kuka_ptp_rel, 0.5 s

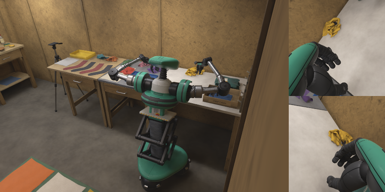R joints 114 72 -72 116 95 -66 12, 529 -200 225, 14 10 -99, 81 56 17, 29, tips 15 24 124, 21 69 125, 4 69 125, -13 69 122, -27 72 109. L joints 77 96 -36 133 105 -61 8, 440 237 201, 13 -10 -99, -81 56 -16, 41, tips 15 -19 124, 21 -75 126, 4 -75 125, -13 -76 121, -28 -78 109. Torso joints 141. Base. Camera -1393 -656 1164, 74 42 -53, 47 -88 -5

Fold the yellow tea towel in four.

R: PTP_REL {A1 2.81, A2 -12.19, A3 -1.95, A4 2.46, A5 -17.97, A6 -7.03, A7 29.22}
R: GRIP(29.2)
L: GRIP(41.9)
